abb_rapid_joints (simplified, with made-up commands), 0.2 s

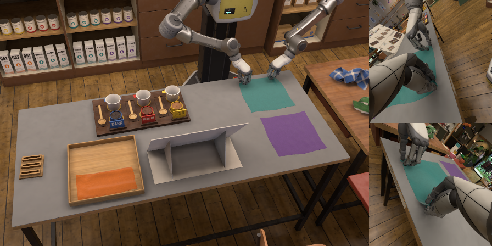R joints 76 60 -99 129 31 -48 76, 558 -95 838, 1 1 -100, 82 58 1, 10, tips 16 36 136, 24 62 135, 7 63 135, -11 44 71. L joints 94 59 -113 121 80 -16 6, 558 95 837, 1 -1 -100, -23 97 -1, 11, tips 17 -39 135, 25 -66 136, 7 -67 135, -11 -43 71. Torso joints 646. Base. Camera 1999 -899 2231, -64 21 -74, 27 96 3
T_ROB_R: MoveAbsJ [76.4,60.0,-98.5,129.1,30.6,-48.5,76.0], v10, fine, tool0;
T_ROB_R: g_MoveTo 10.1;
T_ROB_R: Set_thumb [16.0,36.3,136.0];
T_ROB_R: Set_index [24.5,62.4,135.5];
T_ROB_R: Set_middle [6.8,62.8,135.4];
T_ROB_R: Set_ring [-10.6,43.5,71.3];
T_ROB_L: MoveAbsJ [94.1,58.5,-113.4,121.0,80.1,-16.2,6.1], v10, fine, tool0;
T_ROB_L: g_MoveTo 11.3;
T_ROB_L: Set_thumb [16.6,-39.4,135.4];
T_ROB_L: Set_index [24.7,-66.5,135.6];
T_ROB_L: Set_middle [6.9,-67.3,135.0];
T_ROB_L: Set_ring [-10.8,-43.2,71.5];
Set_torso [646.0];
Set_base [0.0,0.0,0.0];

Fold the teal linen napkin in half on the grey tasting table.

T_ROB_R: MoveAbsJ [76.0,59.9,-98.6,128.7,30.2,-48.3,76.1], v20, fine, tool0;
T_ROB_R: g_MoveTo 3.0;
T_ROB_R: Set_thumb [18.1,43.5,132.1];
T_ROB_R: Set_middle [6.1,63.2,135.2];
T_ROB_R: Set_ring [-10.6,43.5,71.4];
T_ROB_L: MoveAbsJ [93.8,58.4,-113.4,120.8,80.1,-15.9,6.0], v10, fine, tool0;
T_ROB_L: g_MoveTo 0.0;
T_ROB_L: Set_thumb [17.8,-43.7,134.4];
T_ROB_L: Set_index [24.7,-66.6,135.6];
T_ROB_L: Set_middle [6.9,-67.1,135.0];
Set_base [0.0,0.2,0.0];
